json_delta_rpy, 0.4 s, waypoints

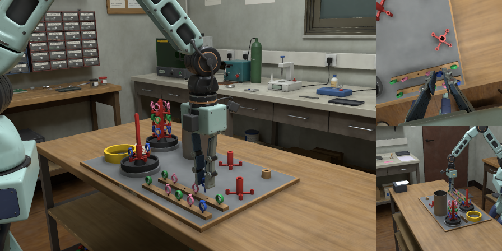R 484 5 75, 0 1 -100, 42 -91 0, 22. Base. Camera 215 -781 429, 27 93 -26, 96 -29 -3

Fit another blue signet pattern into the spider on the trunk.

{"arm": {"position": {"x": -48.9, "y": 63.4, "z": 38.1}, "rotation": {"roll": -0.3, "pitch": 0.3, "yaw": -15.3}, "grip": 0.15}, "base": {"forward": -0.1, "left": 0.0, "turn_left": 0.0}}
